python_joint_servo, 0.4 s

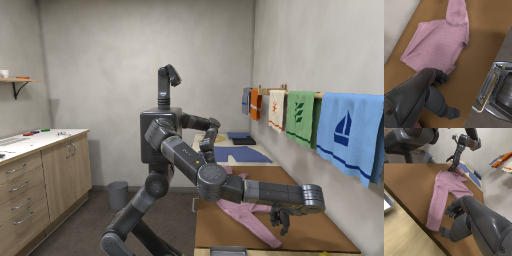R joints 59 45 -51 48 107 -101 -107, 478 -366 875, -4 14 -99, -26 96 14, 34, tips 15 22 124, 21 71 126, 4 71 125, -13 72 121, -28 73 110. L joints 73 44 -110 139 40 -75 75, 236 113 835, -30 17 -94, -82 46 34, 79, tips 15 0 125, 21 -93 126, 4 -94 125, -13 -94 121, -28 -95 107. Torso joints 322. Base. Camera 209 -1154 1390, -6 98 -18, 100 6 -1
right.servo_j([1.035, 0.794, -0.892, 0.831, 1.866, -1.756, -1.867])
right.gripper.move(0.034)
right.move_thumb(0.015, 0.022, 0.124)
right.move_index(0.021, 0.071, 0.126)
right.move_middle(0.004, 0.071, 0.125)
right.move_ring(-0.013, 0.072, 0.121)
right.move_little(-0.028, 0.073, 0.110)
left.servo_j([1.280, 0.763, -1.921, 2.424, 0.691, -1.307, 1.312])
left.gripper.move(0.079)
left.move_thumb(0.015, 0.000, 0.125)
left.move_index(0.021, -0.093, 0.126)
left.move_middle(0.004, -0.094, 0.125)
left.move_ring(-0.013, -0.094, 0.121)
left.move_little(-0.028, -0.095, 0.107)
torso.move(0.322)
base.move(0.000, 0.000, 0.000)

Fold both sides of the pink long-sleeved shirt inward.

right.move_thumb(0.015, 0.023, 0.124)
right.move_middle(0.004, 0.072, 0.125)
right.move_little(-0.027, 0.074, 0.110)
left.servo_j([1.299, 0.787, -1.913, 2.449, 0.715, -1.313, 1.302])
left.move_index(0.021, -0.094, 0.126)
